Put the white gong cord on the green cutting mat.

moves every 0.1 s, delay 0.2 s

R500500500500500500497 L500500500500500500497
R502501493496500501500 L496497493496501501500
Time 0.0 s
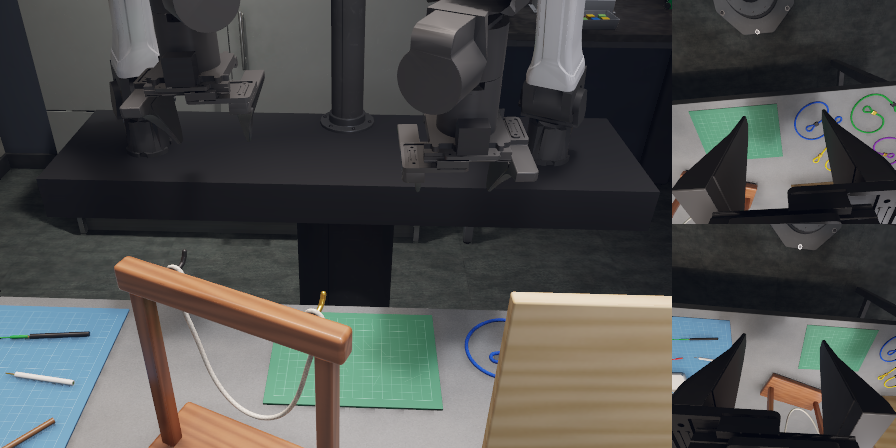C533 R462583415500600502600500497075 L528593408499600498600501497075

R506503483491501502494 L491493482490503503494
R509504472485502503500 L485489469483505506500
R511506464480503504493 L481486459478507508493
R512506457475503505500 L479484453473508509500
R512505453471503505493 L477484450470509509493
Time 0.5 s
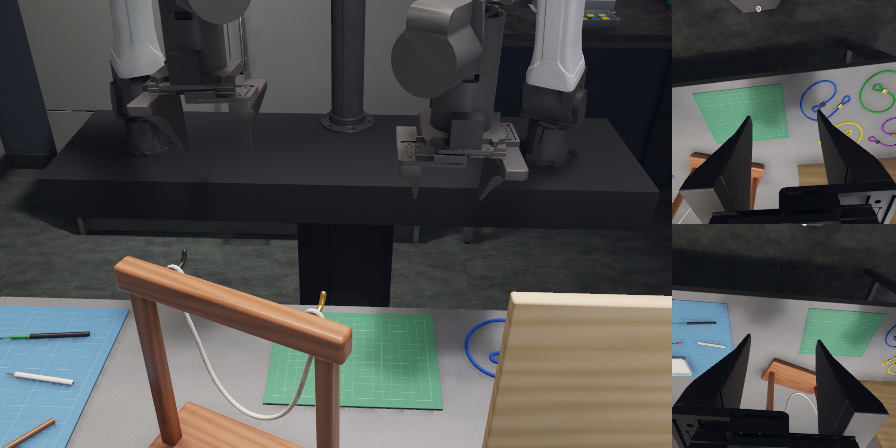C533 R465584406496599483600503494059 L523590397493598479599505491059

R511504451469504506500 L475484448467509510500
R509503451467504507492 L474485448466510511492
R507502450465505507500 L475485449465511512500
R505502453465505507493 L475486451465511512493
R503502456466504507500 L476488455465510511500
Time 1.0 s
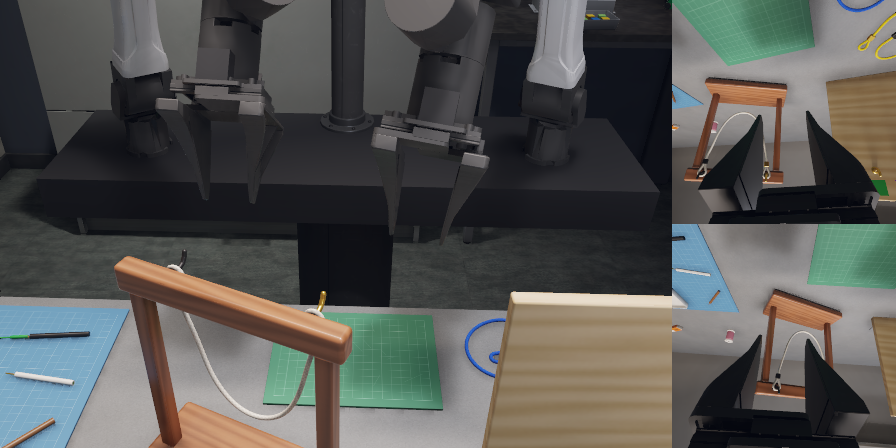C533 R470587381486576436599507486044 L512584371472570435595511470044

R500503461468504507494 L479491460467510510494
R497504466471504507500 L482494466470509509500
R493504472475504507497 L484497472473508509497
R492503478479504506500 L487498479477507507500
R493502483483503504500 L490499485482506505500
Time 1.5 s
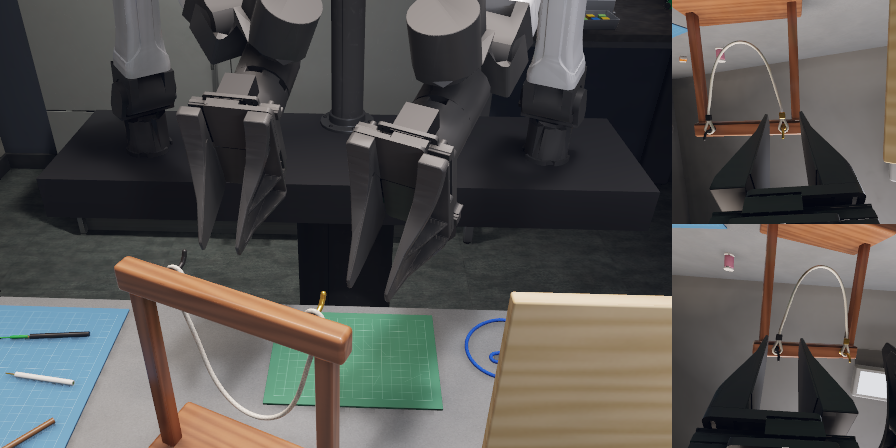C533 R471588362475531408597505475028 L502579352452520415587504451028

R494501489488502503500 L494500491489504503500
hold
L500504499499501500500
hold
hold
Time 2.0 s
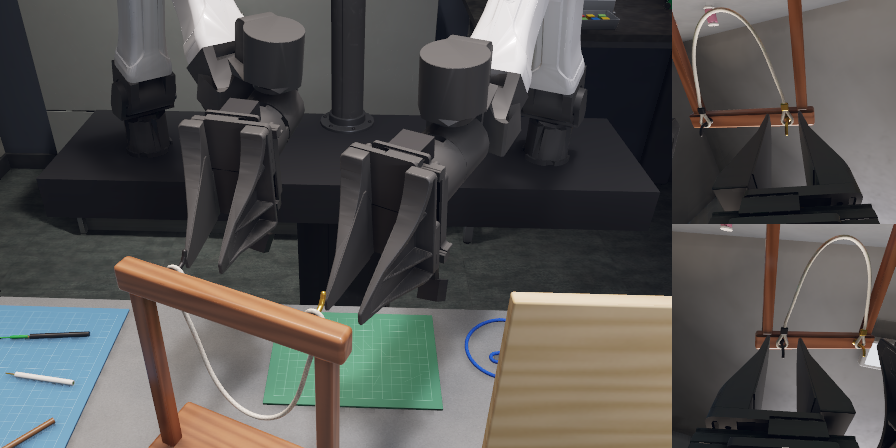C533 R469588357472513405596503472028 L499578348446502416584499446028

R497503494 L498504496
R496502484501500501496 L493504489501500500497
R496501477501500500500 L489503483
R495500475 L488502480501501501497
R495501478 L489501482
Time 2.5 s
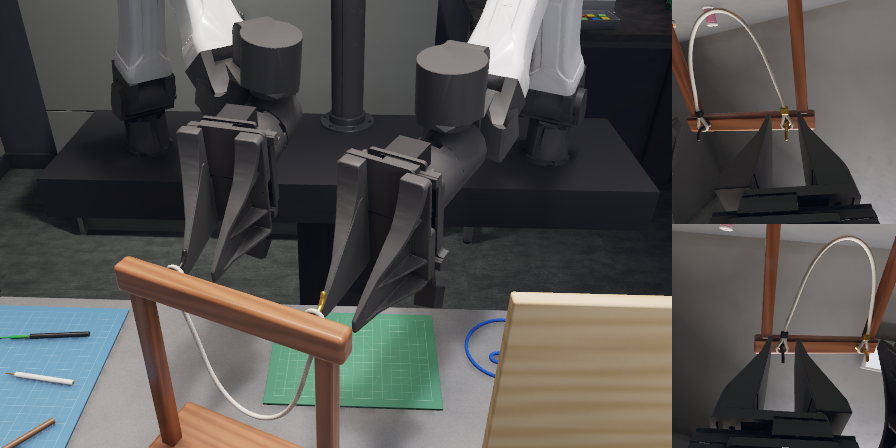C533 R468588352472514405596504472024 L497579345446502416584499446025

R496502483501501499476 L490502486501500501477
R497503489 L494503491501500500500
R499502494
hold
hold
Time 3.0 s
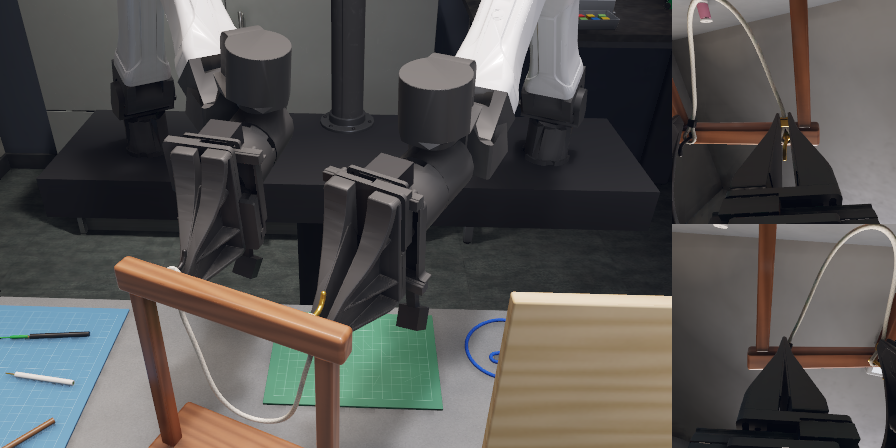C533 R467589346471515406596503471000 L494578339446502416584500446008

L499504499
hold
hold
hold
hold
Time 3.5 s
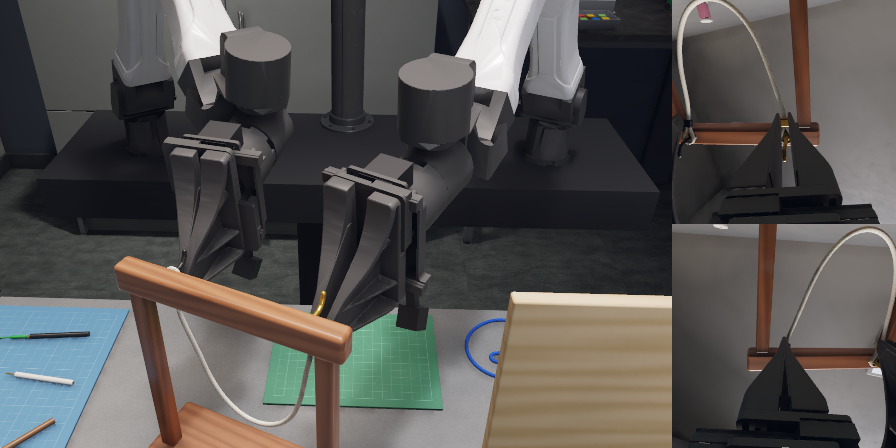C533 R467589346471515406596503471000 L493578339446501416584501446008

hold
hold
hold
hold
hold
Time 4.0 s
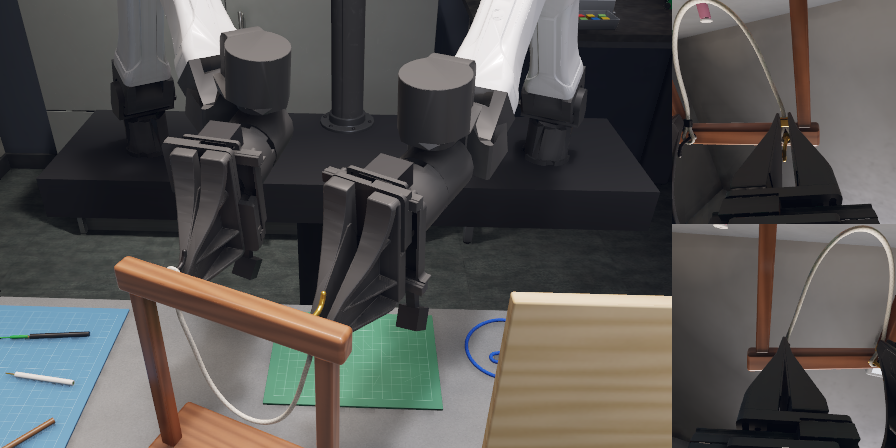C533 R467589346471515406596503471000 L493578339446501416584501446008

hold
hold
hold
hold
hold
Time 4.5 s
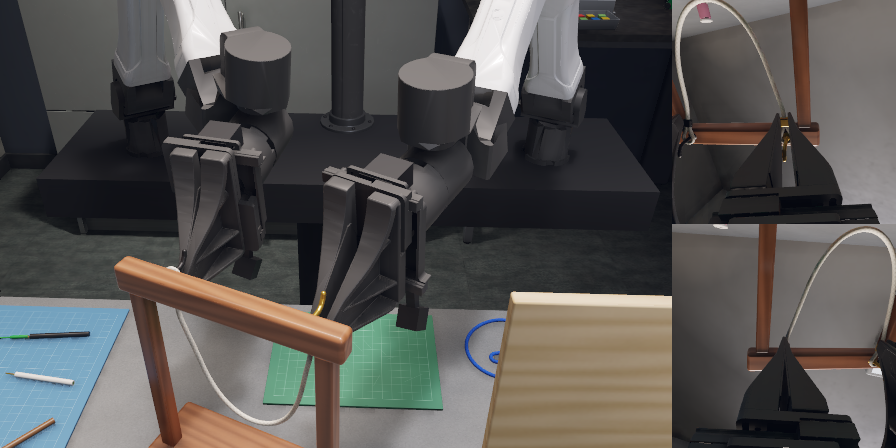C533 R467588346471515406596503471000 L493578339446501416584501446008

hold
hold
hold
R500502498500499500516 L499504499501500500510
L499504499501500500508
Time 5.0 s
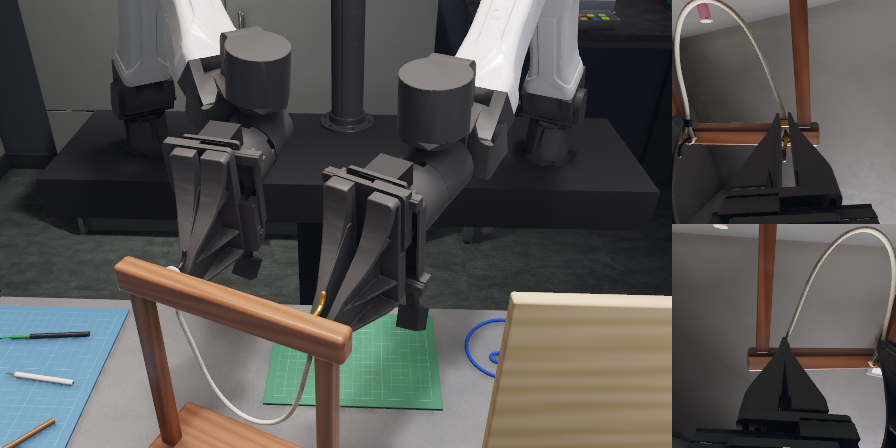C533 R467588346471515406596503471000 L493578339446501416584501446008

hold
hold
R499503498
R498503496 L496504497
R497502495 L495505496
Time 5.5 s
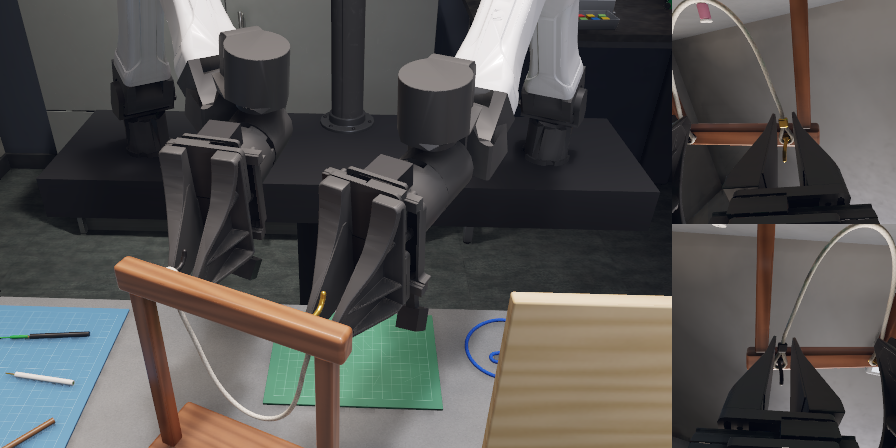C533 R467588345471515405596503471016 L493578339446502416584501446016

hold
hold
R501500498
hold
hold
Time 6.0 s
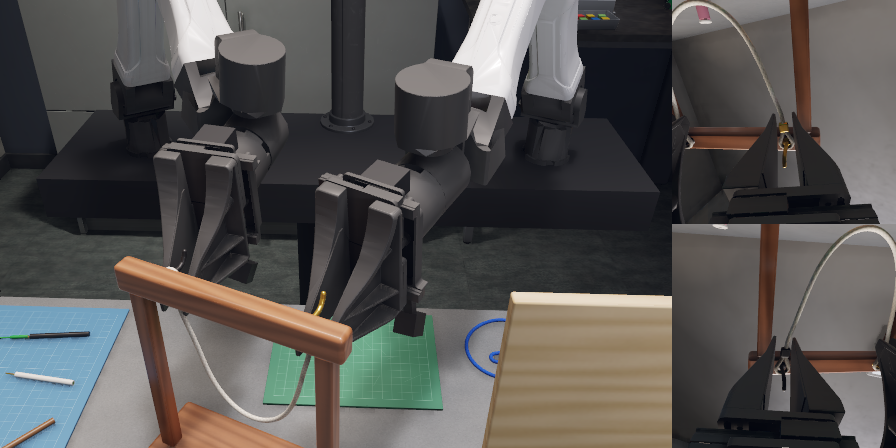C533 R466589344471515405596503471016 L492579338446501416584501446016

hold
hold
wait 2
R501501498500500501484 L499502499501500499484
hold
R499500498500500500500
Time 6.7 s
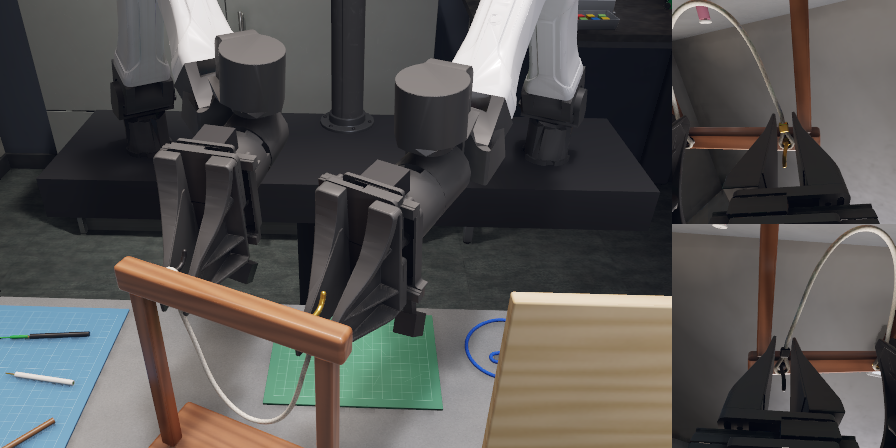C533 R467589344471515405596503471009 L493579338446502416584501446014

L499504500501500500500
L499503500
hold
hold
hold
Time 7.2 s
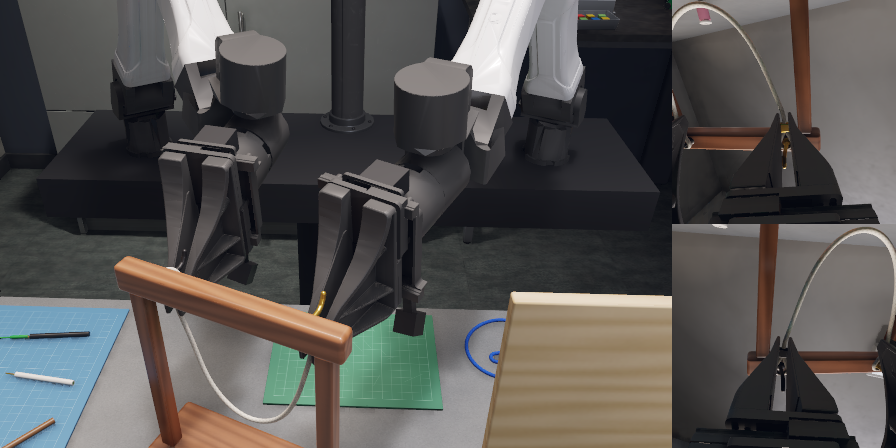C533 R466589344471515405596503471009 L492579338445502416584501445008

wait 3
R503497504503500499500 L501501506503500498500
R505493509505500497500 L503499511505500496500
R505492511508500497500 L505496512508500495500
R506491510510499496500 L504494509509500494500
R504489509511500496500 L503492507510500493500
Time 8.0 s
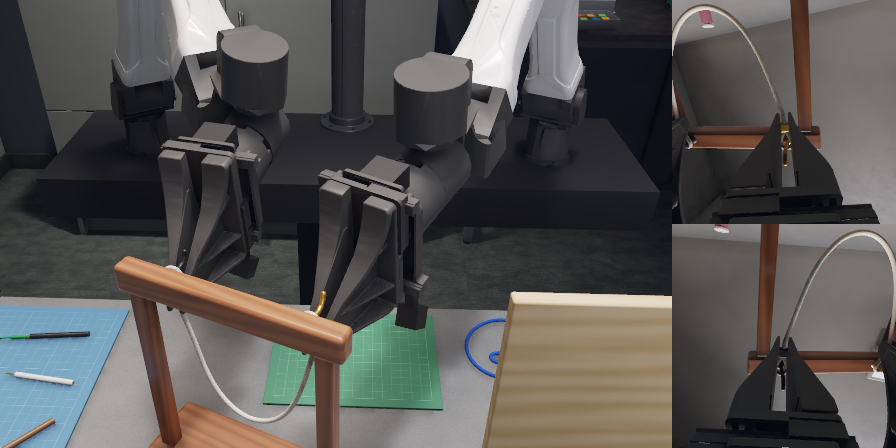C533 R467588346471520406596503471009 L493578340446507416584501446008

R503488508511501495500 L502490506510500493500
R503487508511500495500 L501488506509500493500
R504487509511500495500 L501487507509500493500
R504487511510500496500 L503487509509500493500
R506487512509500496500 L505487512508500494500
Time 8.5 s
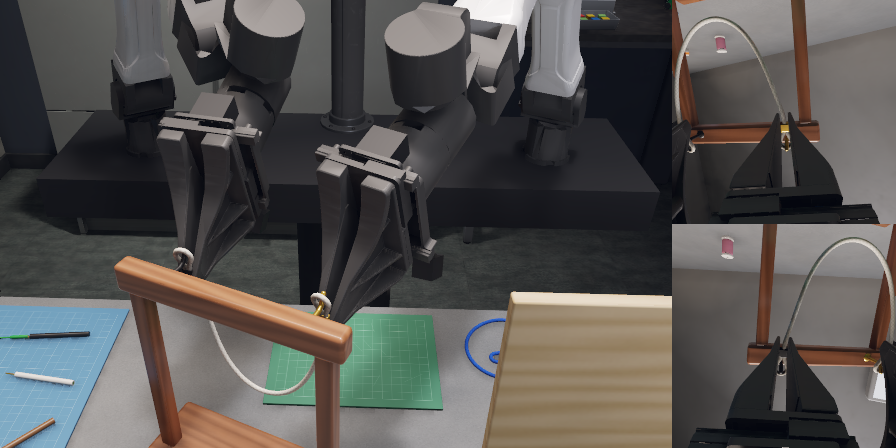C533 R468585350473540413596504472009 L494577343448528419584500446008

R505489515508500497500 L507491515507500495500
R507491517507500497500 L508495516506500496500
R507493512 L506496511
R505495505 L503495504501500499500
hold
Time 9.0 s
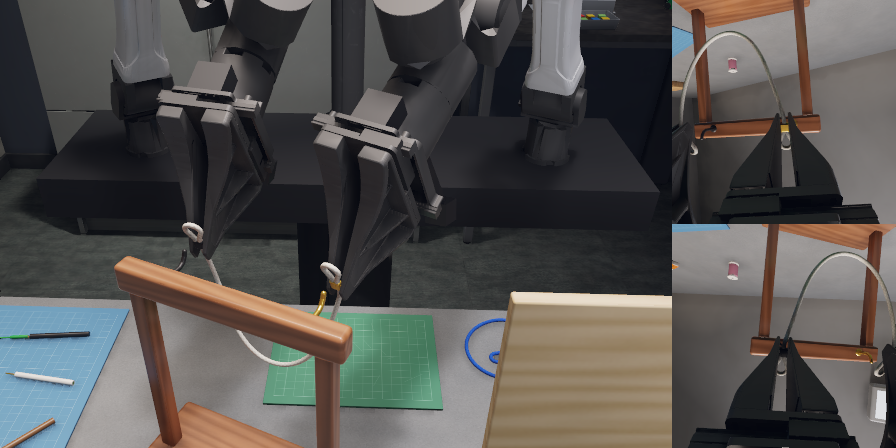C533 R470582357474554420596504472009 L497575349451544425584501445008

hold
hold
R505502512503497499500 L509500513502499499500
R509508523506494499500 L518507527504498498500
R512513532508492499500 L525514538507497497500
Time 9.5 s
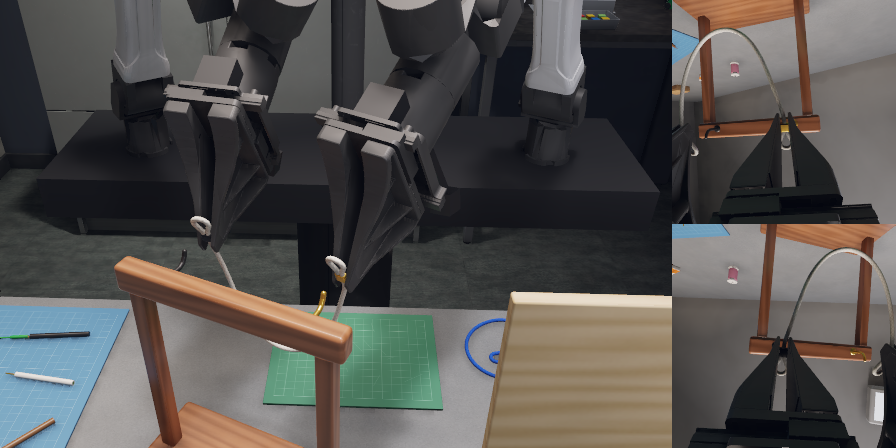C533 R471582358474555420596504472009 L498575350451545425584501445008

R514515535509491498500 L527519543508497496500
R514518537511490498500 L529523546510497496500
R514521536512489498500 L529526547510497496500
R514525534512488498500 L528530544511496496500
R514528530512487498500 L525533539511496495500
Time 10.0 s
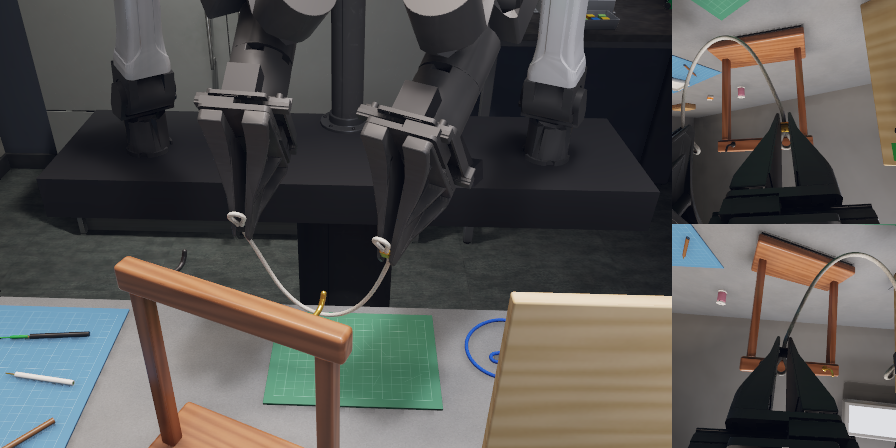C533 R477589373487567427599506488009 L509583369457558431586503449008

R510534523513487498500 L522536530512495495500
R506539516514488498500 L519539521512495495500
R506542506513488498500 L510539508511496496500
R504542497512488498500 L503539496510497496500
R501541489511489498500 L500540488510497496500
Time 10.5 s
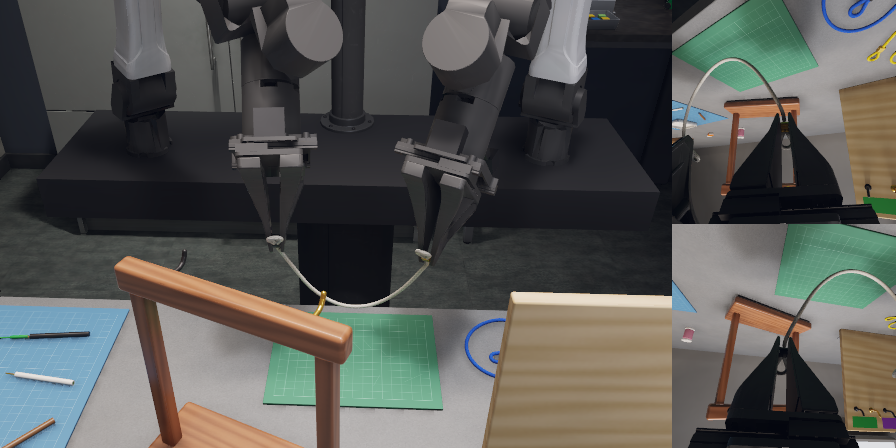C533 R481605385503581442600503509009 L520600385466573441590506456008

R499540484511489498500 L499539483510497496500
R499535480510491498500 L498535481509497496500
R499528479508492498500 L497530480508497497500
R500521479 L497523480
R501516480 L498517481
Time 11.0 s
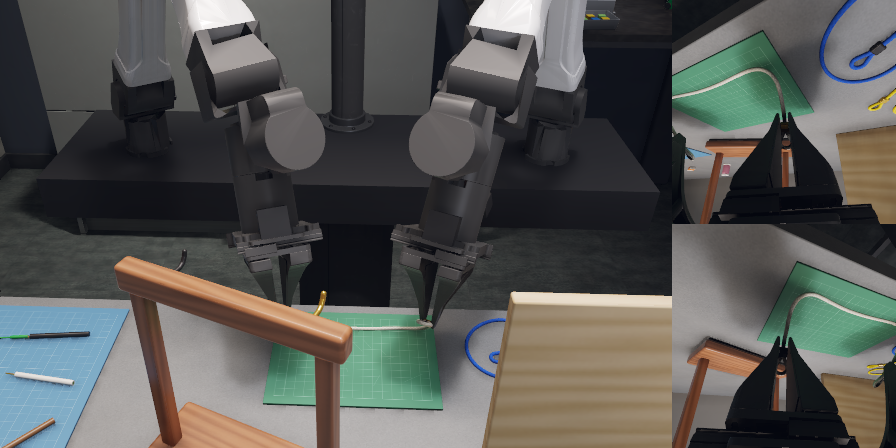C533 R482624379513591460596497526009 L519619377473583451592507461008

R502513483 L499513485501500499500
R502510487 L499510489
R501506492 L499506494
hold
hold
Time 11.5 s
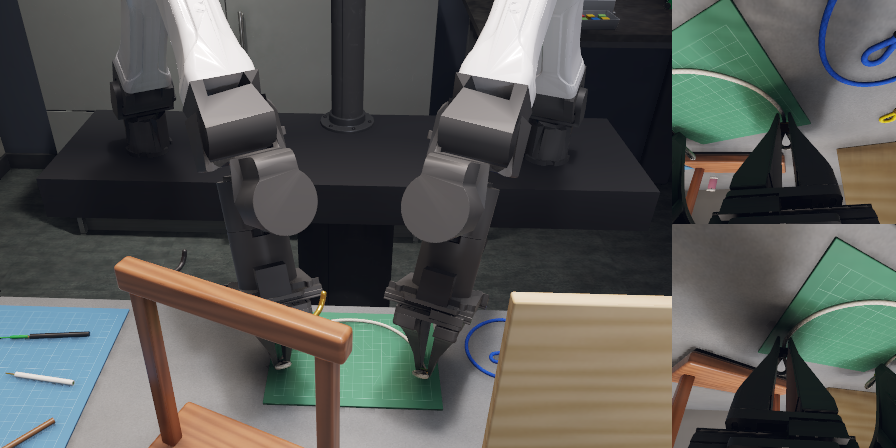C533 R482630371515591462596496529009 L518625370475585453592507462008

hold
R501503498500500499516 L501502500501500500516
hold
hold
hold
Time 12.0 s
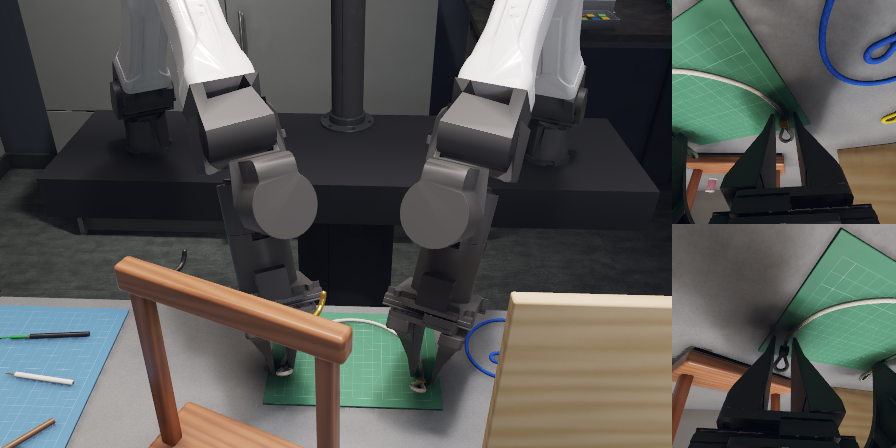C533 R483630371515591462596496529025 L518625369475585453593507463024

R499497500501500500504 L501496501501500500504
R498485501 L502485502
R496473507501499499507 L506473507500500500507
R493463514 L510463513500500500500
R491458518499500499505 L512460518500501500505
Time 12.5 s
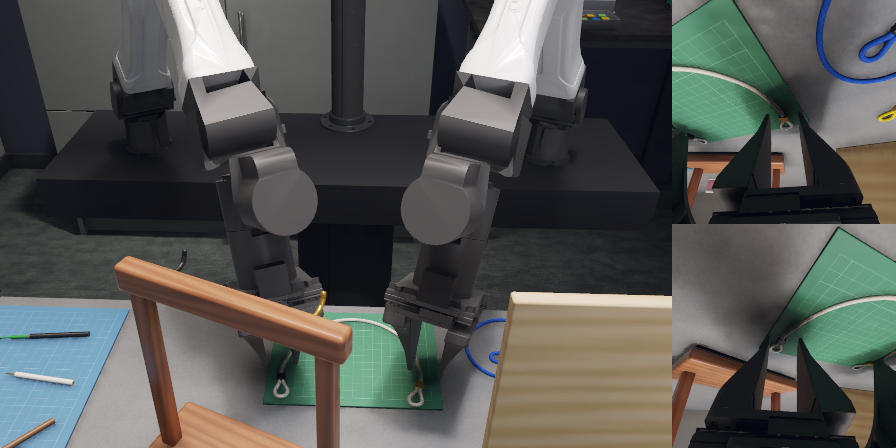C533 R482626372515592463596496529036 L519621371475585454593507463035

R489460521 L512462521
R489470518 L510472519
R493485512 L507486511
L504496504
hold
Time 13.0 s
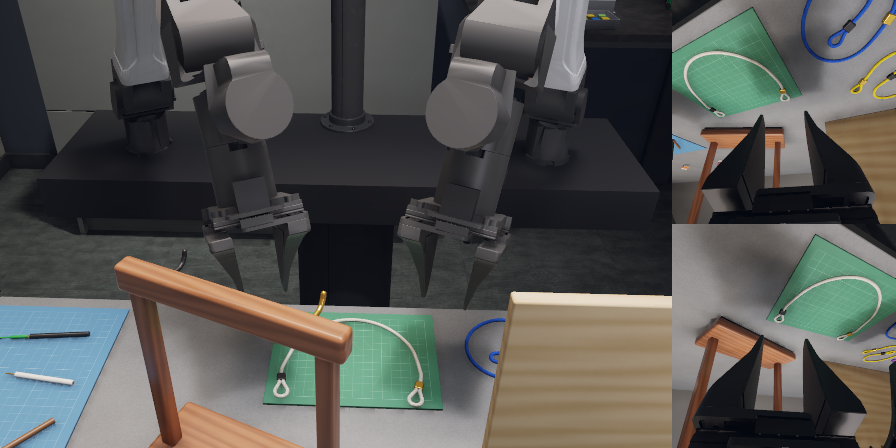C533 R478610379516591462595496529041 L523605378475585454592506462040

hold
hold
hold
hold
hold
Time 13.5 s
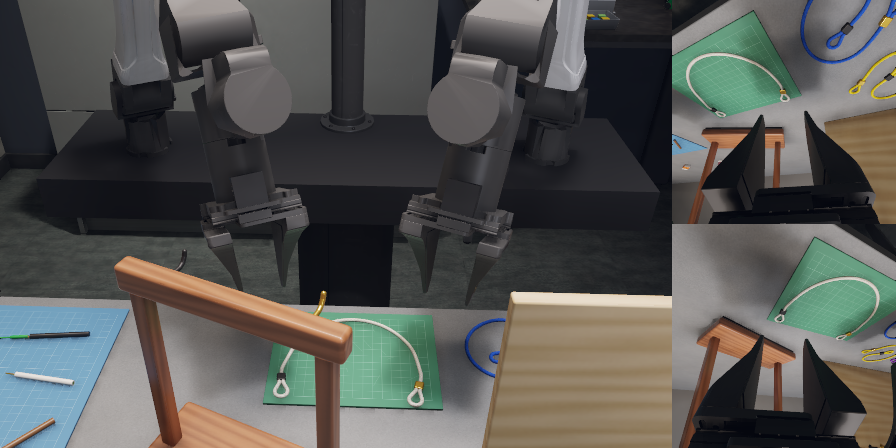C533 R478610380516591462596496529041 L524606378475585454592506462040

hold
hold
hold
hold
hold
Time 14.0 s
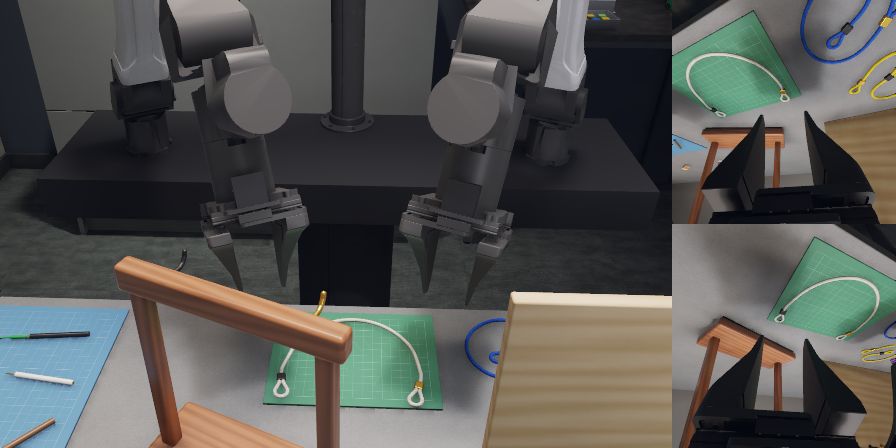C533 R478610380516591462596496529041 L524606378475585454592506462040

done
